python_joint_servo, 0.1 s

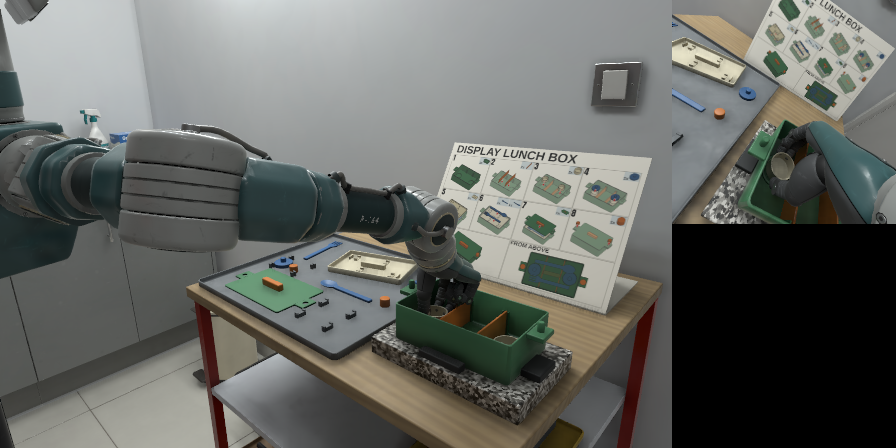R joints 53 101 -71 94 108 -37 -6, 437 -532 62, 1 15 -99, 99 -10 -1, 33, tips 15 23 124, 24 70 125, 6 71 125, -10 42 56, -22 41 52. Torso joints 666. Base. Camera -190 -855 434, 73 61 -30, 63 -78 -4
arm.servo_j([0.929, 1.760, -1.232, 1.633, 1.880, -0.640, -0.098])
arm.gripper.move(0.033)
arm.move_thumb(0.015, 0.023, 0.124)
arm.move_index(0.024, 0.070, 0.125)
arm.move_middle(0.006, 0.071, 0.125)
arm.move_ring(-0.010, 0.042, 0.056)
arm.move_little(-0.022, 0.041, 0.052)
torso.move(0.666)
base.move(0.000, 0.000, 0.000)

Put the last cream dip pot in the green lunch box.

arm.servo_j([0.922, 1.754, -1.246, 1.630, 1.883, -0.618, -0.103])
arm.gripper.move(0.018)
arm.move_thumb(0.016, 0.039, 0.120)
arm.move_index(0.023, 0.060, 0.124)
arm.move_middle(0.006, 0.061, 0.122)
arm.move_ring(-0.010, 0.042, 0.057)
arm.move_little(-0.021, 0.041, 0.051)
